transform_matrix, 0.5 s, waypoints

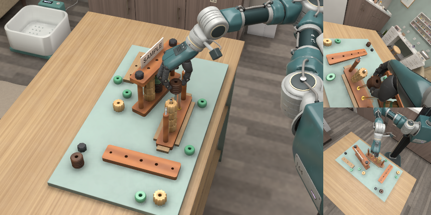R 325 -417 196, 0 -1 -100, 100 0 0, 31, tips 15 22 124, 24 68 126, 7 68 125, -10 42 56, -22 42 51. Base. Camera 553 494 1064, -14 -68 -72, -98 20 0
matrix: -0.005 1.000 0.002 0.325 1.000 0.005 -0.010 -0.417 -0.010 0.002 -1.000 0.196; gripper: 0.031; thumb: 0.015 0.022 0.124; index: 0.024 0.068 0.126; middle: 0.007 0.068 0.125; ring: -0.010 0.042 0.056; little: -0.022 0.042 0.051
base: 0.000 0.000 0.000

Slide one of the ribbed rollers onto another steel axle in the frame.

matrix: -0.004 1.000 0.002 0.325 1.000 0.004 -0.010 -0.417 -0.010 0.002 -1.000 0.168; gripper: 0.016; thumb: 0.016 0.034 0.122; index: 0.023 0.062 0.124; middle: 0.007 0.063 0.123
